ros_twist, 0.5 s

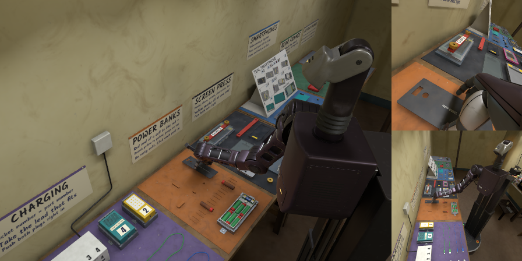R 390 -480 850, 33 -6 -94, -51 -85 -12, 40, tips 12 4 105, 12 75 105, 6 37 62, -8 34 55, -18 34 49. Base. Camera 276 568 1885, 10 -78 -62, -99 -15 2

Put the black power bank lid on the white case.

twist: {linear: {x: -0.001, y: -0.001, z: -0.019}, angular: {x: 0.00, y: 0.00, z: 0.00}}
gripper: {position: 0.040}
thumb: {thumb_x: 0.000, thumb_y: 0.000, thumb_z: 0.000}
index: {index_x: 0.000, index_y: 0.000, index_z: 0.000}
middle: {middle_x: 0.000, middle_y: 0.000, middle_z: 0.000}
ring: {ring_x: 0.000, ring_y: 0.000, ring_z: 0.000}
little: {little_x: 0.000, little_y: 0.000, little_z: 0.000}
cmd_vel: {linear: {x: 0.000, y: 0.000}, angular: {z: 0.000}}
